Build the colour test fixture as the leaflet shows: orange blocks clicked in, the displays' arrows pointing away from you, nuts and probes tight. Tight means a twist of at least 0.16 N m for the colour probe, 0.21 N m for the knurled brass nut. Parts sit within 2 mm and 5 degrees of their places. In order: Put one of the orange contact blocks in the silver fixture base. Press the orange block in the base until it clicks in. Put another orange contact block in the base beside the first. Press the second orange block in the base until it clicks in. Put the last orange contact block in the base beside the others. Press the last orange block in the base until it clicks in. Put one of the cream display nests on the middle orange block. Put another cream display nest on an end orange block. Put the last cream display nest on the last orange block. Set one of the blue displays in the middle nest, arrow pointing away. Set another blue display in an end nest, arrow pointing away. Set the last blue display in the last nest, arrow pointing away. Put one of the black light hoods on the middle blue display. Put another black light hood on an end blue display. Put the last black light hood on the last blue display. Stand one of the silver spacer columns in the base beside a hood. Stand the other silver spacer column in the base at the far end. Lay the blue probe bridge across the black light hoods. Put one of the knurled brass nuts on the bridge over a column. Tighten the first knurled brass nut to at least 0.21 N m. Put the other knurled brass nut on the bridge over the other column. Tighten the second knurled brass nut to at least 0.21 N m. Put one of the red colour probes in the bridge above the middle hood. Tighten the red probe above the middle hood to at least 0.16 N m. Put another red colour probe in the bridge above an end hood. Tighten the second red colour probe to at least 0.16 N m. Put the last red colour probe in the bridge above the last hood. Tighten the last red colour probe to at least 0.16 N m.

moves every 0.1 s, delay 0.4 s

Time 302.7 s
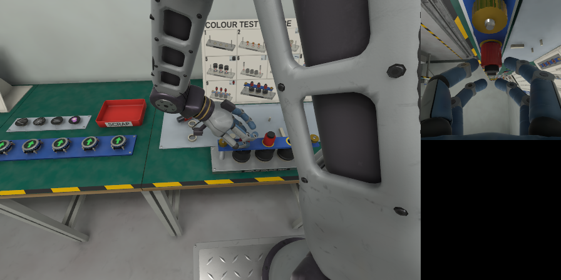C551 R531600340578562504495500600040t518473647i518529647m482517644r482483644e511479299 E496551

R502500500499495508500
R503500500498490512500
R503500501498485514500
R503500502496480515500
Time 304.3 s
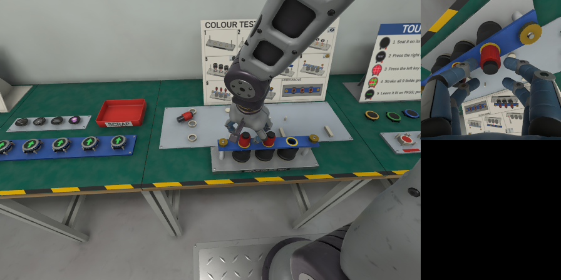C551 R531602344514595528410500544039t519472647i518527647m482527647r482473647e540464275 E496551

R497501501493470500500
R496501500493466499500
R495501500493464498500
R494501500493456497500
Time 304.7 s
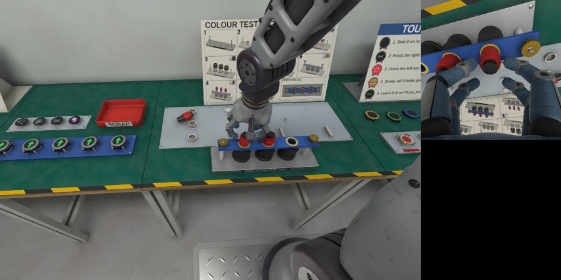C551 R529602345502597522400500509039t519472647i518527647m482527647r482473647e542464276 E496551

R493502498493448496500
R494502496494446495500
R495501495497447495500
R497501494499450496500
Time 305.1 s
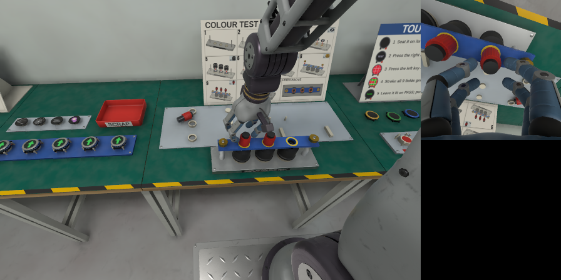C551 R527602345495599511409500459039t519472647i518527647m482527647r482473647e542465280 E496551

R498500494499457497500
R499500496500474498500
hold
R500500500500499500500
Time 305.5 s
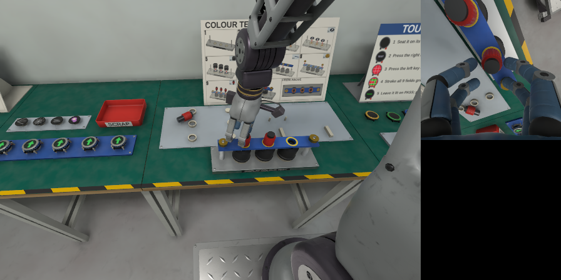C551 R525603343498600501466500406039t519472647i518527647m482527647r482473647e540467284 E496551

hold
Rt500503500i500498500m500498500r500502500
R500500499t500506500i500495500m500495500r500505500
R501500498t500506500i500495500
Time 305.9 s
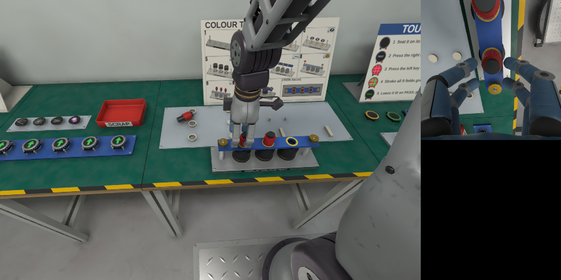C551 R525603341500600500498500400039t519472647i518527647m482527647r482473647e539467284 E496551

Rt500506500i500495500m500495500r500505500
R500500501500504500500t500502500i500499500m500499500r500501500
R501500504500523500500t500505498i500494498m500495498r500505498
R502500506500544500500t500508497i500489496m500490497r500510497
